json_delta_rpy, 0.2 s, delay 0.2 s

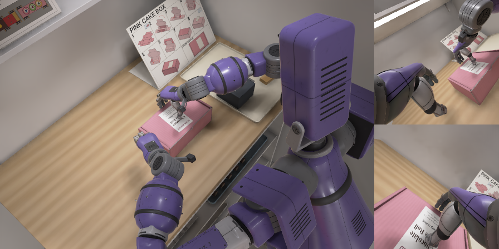R 610 10 105, 9 3 -100, 99 12 9, 69, tips 15 -1 123, 21 83 125, 4 84 125, -13 84 121. L 476 215 187, 33 -10 -94, -90 26 -34, 62, tips 15 -8 125, 21 -85 126, 4 -85 125, -13 -86 122. Base. Camera -63 572 1178, 43 -42 -80, -72 -70 -2

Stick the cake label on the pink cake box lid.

{"right": {"position": {"x": -16.2, "y": -1.2, "z": -5.3}, "rotation": {"roll": -0.6, "pitch": 2.6, "yaw": 0.0}, "grip": 0.61, "thumb": {"thumb_x": 0.3, "thumb_y": 1.7, "thumb_z": 0.3}}}
